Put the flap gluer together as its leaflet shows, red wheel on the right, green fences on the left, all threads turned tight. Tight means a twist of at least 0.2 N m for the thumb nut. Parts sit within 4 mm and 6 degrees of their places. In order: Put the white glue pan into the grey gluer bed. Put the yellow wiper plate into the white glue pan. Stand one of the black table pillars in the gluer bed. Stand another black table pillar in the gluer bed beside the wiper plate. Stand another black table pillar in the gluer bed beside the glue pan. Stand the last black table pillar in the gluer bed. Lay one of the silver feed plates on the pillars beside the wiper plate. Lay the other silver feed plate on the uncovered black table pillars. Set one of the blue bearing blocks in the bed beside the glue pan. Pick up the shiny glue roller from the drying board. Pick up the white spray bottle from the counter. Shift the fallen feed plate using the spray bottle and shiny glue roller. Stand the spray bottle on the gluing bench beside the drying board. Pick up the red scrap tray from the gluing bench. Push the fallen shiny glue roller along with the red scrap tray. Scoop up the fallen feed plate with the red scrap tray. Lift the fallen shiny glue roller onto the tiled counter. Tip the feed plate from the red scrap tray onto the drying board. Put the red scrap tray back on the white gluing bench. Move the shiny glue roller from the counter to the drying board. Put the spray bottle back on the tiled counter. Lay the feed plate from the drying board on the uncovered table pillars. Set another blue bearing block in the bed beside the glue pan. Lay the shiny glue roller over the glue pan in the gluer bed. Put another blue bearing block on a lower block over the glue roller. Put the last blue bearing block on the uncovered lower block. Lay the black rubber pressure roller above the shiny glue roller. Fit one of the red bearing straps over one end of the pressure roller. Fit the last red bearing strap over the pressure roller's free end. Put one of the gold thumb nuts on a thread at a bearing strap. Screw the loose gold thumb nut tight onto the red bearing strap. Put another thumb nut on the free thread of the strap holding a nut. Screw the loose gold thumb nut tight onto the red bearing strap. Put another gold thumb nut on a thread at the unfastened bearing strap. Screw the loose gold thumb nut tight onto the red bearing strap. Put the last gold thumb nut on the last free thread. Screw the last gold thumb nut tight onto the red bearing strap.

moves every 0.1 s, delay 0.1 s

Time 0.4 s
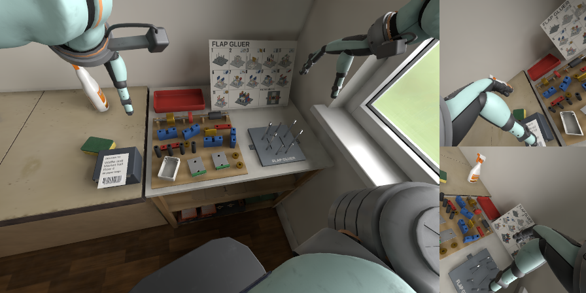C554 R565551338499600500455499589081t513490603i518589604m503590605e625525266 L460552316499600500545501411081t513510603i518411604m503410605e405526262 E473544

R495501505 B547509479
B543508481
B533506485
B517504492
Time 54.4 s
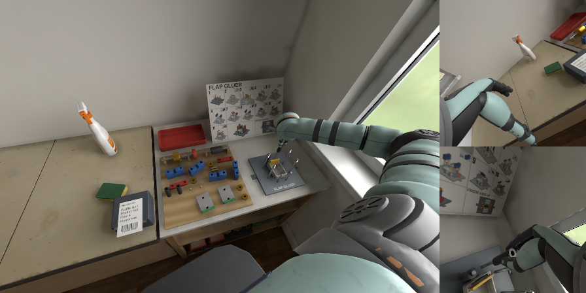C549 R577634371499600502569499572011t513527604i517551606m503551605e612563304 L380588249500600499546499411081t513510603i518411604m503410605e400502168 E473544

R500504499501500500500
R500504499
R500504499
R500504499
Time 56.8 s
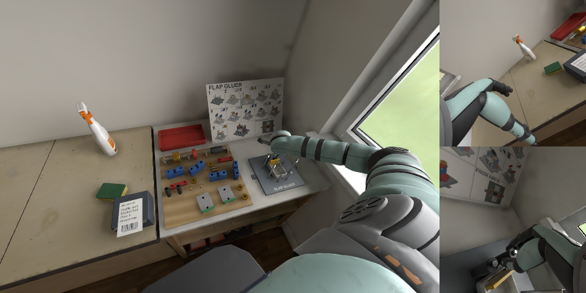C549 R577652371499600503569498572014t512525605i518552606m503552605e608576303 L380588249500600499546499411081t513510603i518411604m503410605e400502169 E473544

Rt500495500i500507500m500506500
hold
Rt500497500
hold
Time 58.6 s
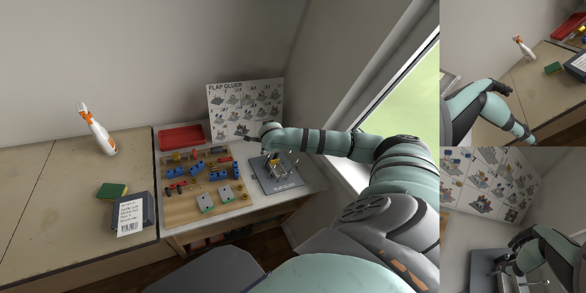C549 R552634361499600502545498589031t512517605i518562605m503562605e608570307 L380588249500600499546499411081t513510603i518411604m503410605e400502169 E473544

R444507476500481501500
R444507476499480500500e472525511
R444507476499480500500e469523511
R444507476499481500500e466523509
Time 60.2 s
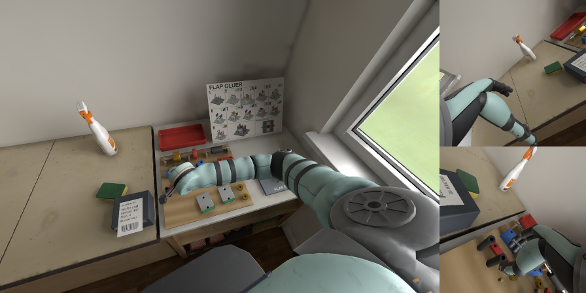C549 R468646326500600500448500585032t512517605i518562605m503562605e554597317 L380588249501600500546499411081t513510603i518411604m503410605e401502169 E473544

R502500500
hold
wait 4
R502498500
hold
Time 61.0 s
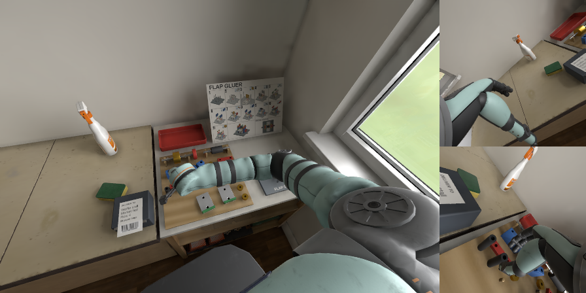C549 R468647326500600500448500585032t512517605i518562605m503562605e555598317 L380588249501600500546499411081t513510603i518411604m503410605e401502168 E473544

hold
hold
R502506500
R502513500
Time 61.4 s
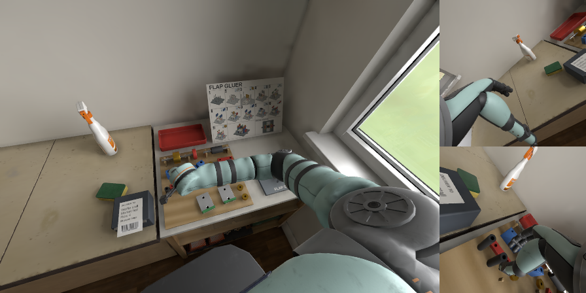C549 R468647326500600500448500585032t512517605i518562605m503562605e555598317 L380588249501600500546499411081t513510603i518411604m503410605e401502169 E473544

R502513499
R501510499500500500500t501504500i500498500m500497500
R501505500t501507500i500496500m500495500
Ri500496500m500495500
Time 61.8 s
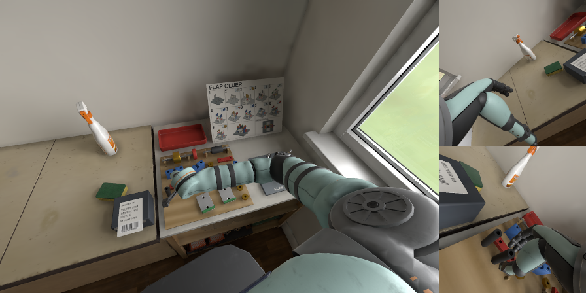C549 R468653326500600500448500585029t512519605i518561605m503560605e555599315 L380588249501600500546499411081t513510603i518411604m503410605e401502169 E473544

R501499499t500506500i500496500m500494500
Rt500504500i500496500m500494500
Rt500505500i500496500m500494500
Rt500505500i500496500m500494500
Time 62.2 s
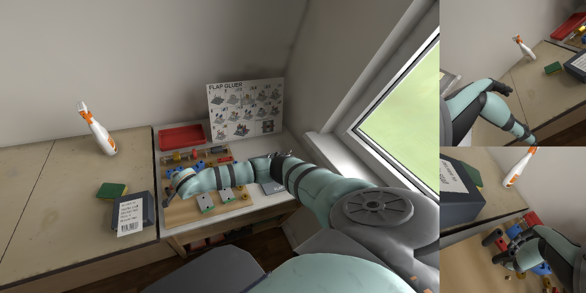C549 R468653326500600500448500585016t513526605i518556605m503553606e555600315 L380588249501600500546499411081t513510603i518411604m503410605e401502169 E473544

Rt500505500i500496500m500494500
Rt500501499i500499500m500498499
Rt500505498i500498499
Rt500510496i500496498m500498498
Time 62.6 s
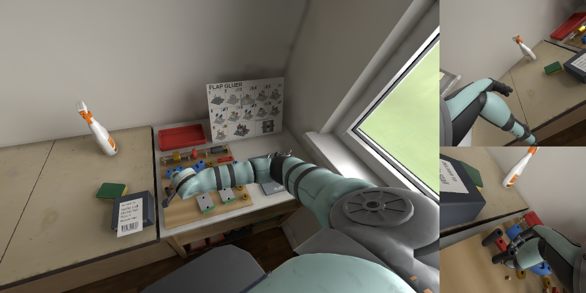C549 R468653326500600500448500585012t513527605i518554605m503550606e555600315 L380588249501600500546499411081t513510603i518411604m503410605e401502169 E473544

Rt500510497
R501497500t500508498i500495499
R501490500
R502481500e500493506
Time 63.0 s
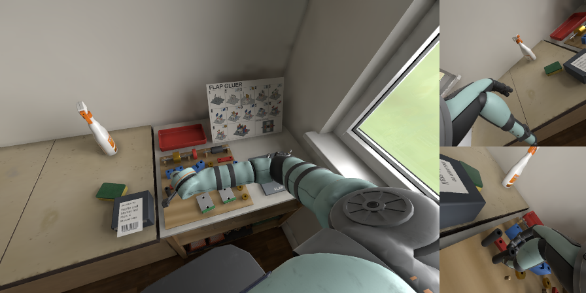C549 R468652326500600500448500585010t513529604i518554605m503550605e555600315 L380588249501600500546499411081t513510603i518411604m503410605e401502168 E473544

R503470500e502489509
R508462500e506488509
R525465503e522486509
R542472506
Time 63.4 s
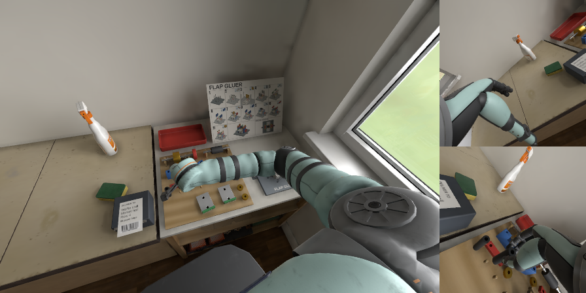C549 R471639326500600500448500585010t513529604i518554605m503550605e557596319 L380588249501600500546499411081t513510603i518411604m503410605e401502168 E473544

R554481507
R560488507
R562494508
R563497508e560464487
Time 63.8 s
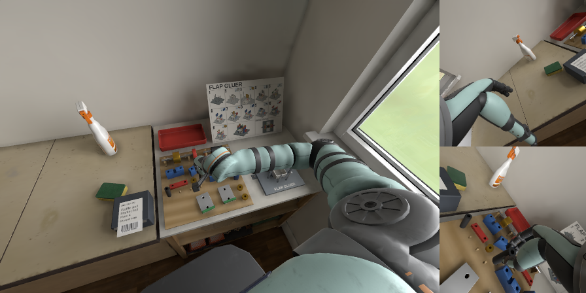C549 R494631329499600500448499585010t513529604i518554605m503550605e578587319 L380588249501600500546499411081t513510603i518411604m503410605e401502168 E473544

R563497508
R562497508
R561497508
R561497507
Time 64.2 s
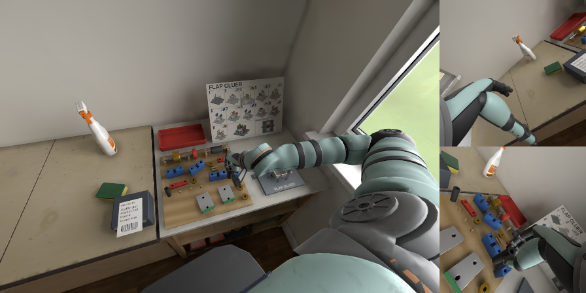C549 R522631333499600500448500585010t513529604i518554605m503549605e604569311 L380588249501600500546499411081t513510603i518411604m503410605e401502168 E473544

R561497507
R561496508
R561497508
R560498508t502507498i499494498
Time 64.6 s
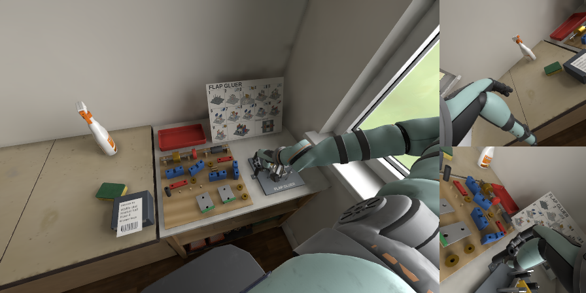C549 R549630337500600500448500585009t512529604i518554605m503549605e616543299 L380588249500600500546499411081t513510603i518411604m503410605e400502169 E473544

R555500507
R547502505
R534505502
R520507501
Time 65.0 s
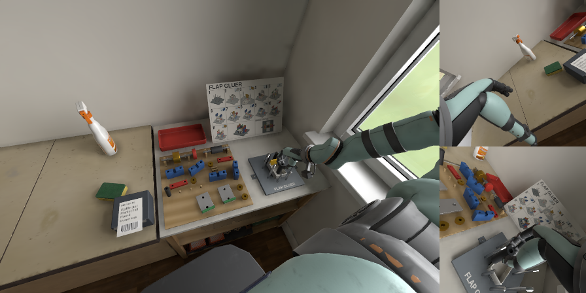C549 R572631340500600500448500585009t513529604i518554605m503548604e615526294 L380588249500600500546499411081t513510603i518411604m503410605e400502169 E473544

R509504500t502506498
Rt502503499i500496499
hold
hold
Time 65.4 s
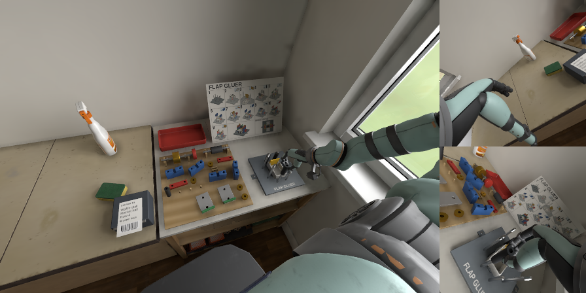C549 R575633340500600500448500585009t513529604i518554605m503548604e615527294 L380588249500600499546499411081t513510603i518411604m503410605e400502169 E473544

Rt501504499
hold
R499498499
hold
hold
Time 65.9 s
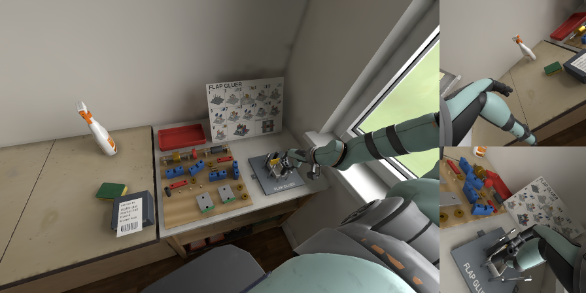C549 R575633340500600500448500585009t514529604i518554605m503548604e615527294 L380588249500600499546499411081t513510603i518411604m503410605e400502169 E473544

hold
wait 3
R502500500501500502500
R504501500501500503500
R504502499500500502500
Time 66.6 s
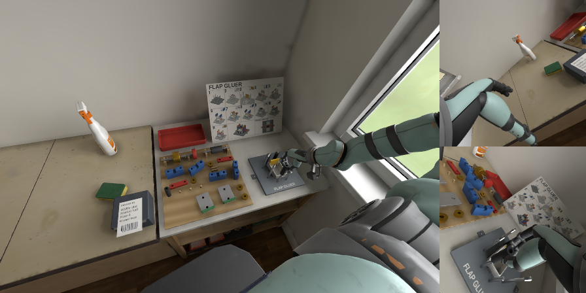C549 R575633340499600500448499585009t514529604i518554605m503548604e616527294 L380588249500600499546499411081t513510603i518411604m503410605e400502169 E473544

R502503499
R500503499
R500504499
R501505499
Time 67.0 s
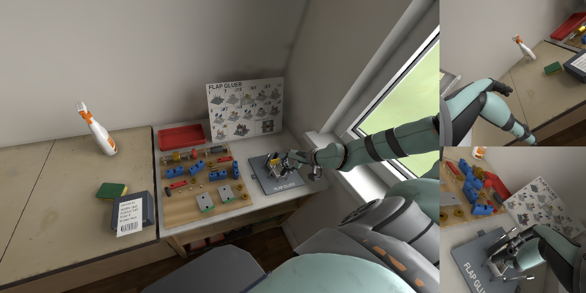C549 R576635340497600500448498585009t514529604i518554605m503548604e616529294 L380588249500600499546499411081t513510603i518411604m503410605e400502169 E473544

R501504499
R500502499
hold
R500498499
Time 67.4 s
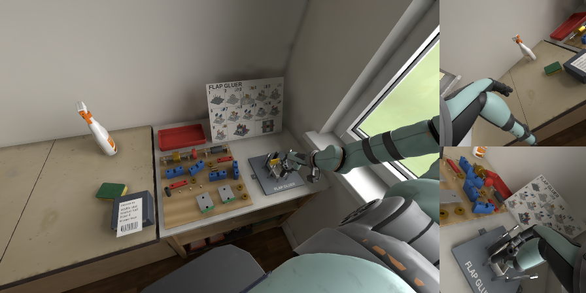C549 R576637340497600500448498585009t514529604i518554605m503548604e617531294 L380588249500600499546499411081t513510603i518411604m503410605e400502169 E473544

hold
R500499499
R500506499
R500513499
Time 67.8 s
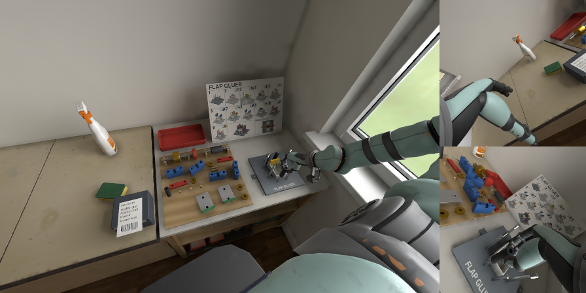C549 R576638340497600500448498585009t514529604i518554605m503548604e617531294 L380588249500600500546499411081t513510603i518411604m503410605e400502169 E473544

R501517499
R501520499t500504499
R500520499
R500517499
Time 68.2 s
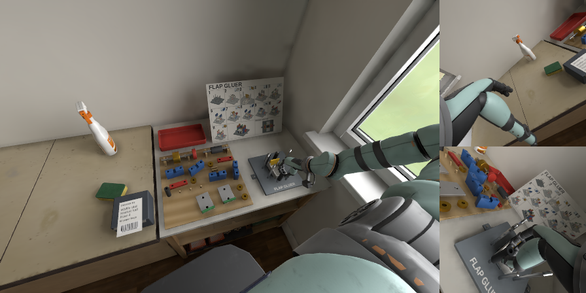C549 R576647340497600500448498585009t513529604i518554605m503548604e618539295 L380588249500600499546499411081t513510603i518411604m503410605e400502169 E473544

R500511499
R500506499
R500502499
Re499499502
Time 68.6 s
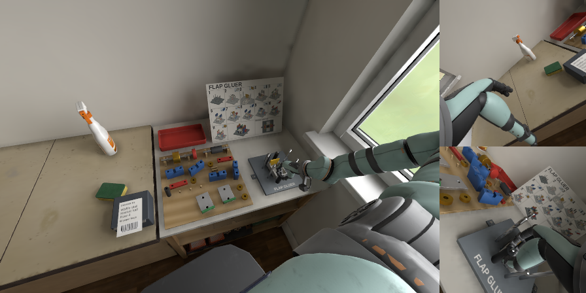C549 R576652340497600500448498585009t513529604i518554605m503548604e619546296 L380588249500600499546499411081t513510603i518411604m503410605e400502169 E473544

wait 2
Rt501503499i500497499
Rt500501500i500499500
Rt500499500i500501500m500501500
Rt500498500i500501500m500502500
Rt500498500i500502500m500503500
Rt500497500i500503500m500503500
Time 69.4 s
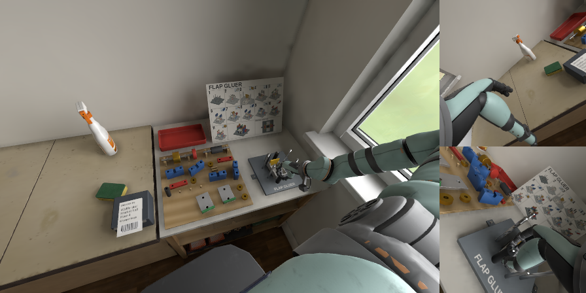C549 R576652340497600500448498585011t513528604i518555605m503548604e619546296 L380588249500600499546499411081t513510603i518411604m503410605e400502169 E473544

Rt500494500i500505500m500507500
Ri500503500m500507501
Ri500501500m500506501
Rt500498500i500499500
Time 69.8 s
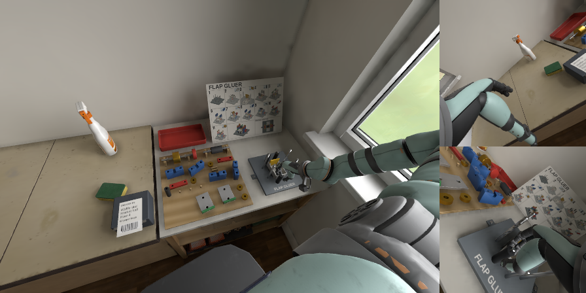C549 R576652340497600500448498585022t513523604i518559605m503555604e619546296 L380588249500600499546499411081t513510603i518411604m503410605e400502169 E473544

R500497500
R500491500
R500482499
R500470499
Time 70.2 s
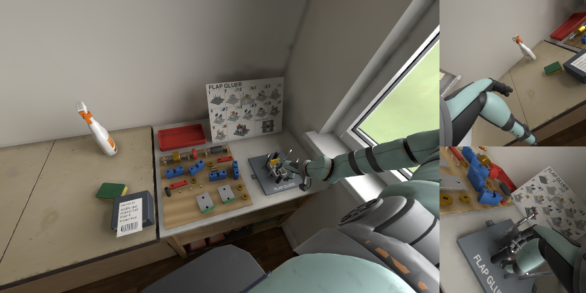C549 R576651340497600500448498585024t512521604i518558605m503557605e618544296 L380588249500600499546499411081t513510603i518411604m503410605e400502169 E473544

R499461498t500497500i500502500m500503500
R492461497500499501500t500496500i500503500m500504500
R482467497
R466478496500498500500
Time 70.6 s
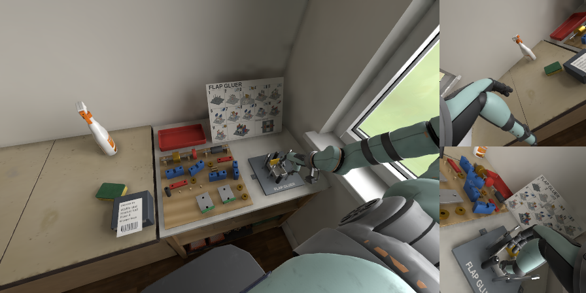C549 R575636340497600501448498585028t512519604i518560605m503560605e616530294 L380588249500600499546499411081t513510603i518411604m503410605e400502169 E473544

R451489493500497500500
R445498491500496500500
R444503490500496499500
R443506490499496500500
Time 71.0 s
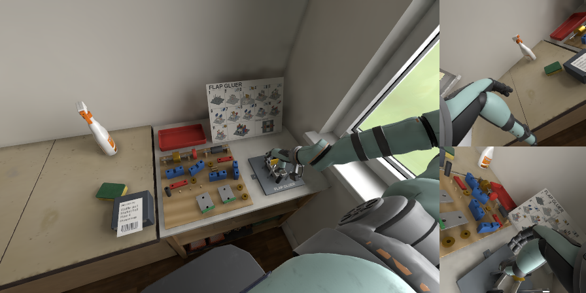C549 R555631337497600501444498583031t512517604i518561605m503561605e617534296 L380588249500600499546499411081t513510603i518411604m503410605e400502169 E473544

R443507490499496500500e488554522
R443507490500497500500e479554524
R442507491501497500500e470554525
R443507491500496500500
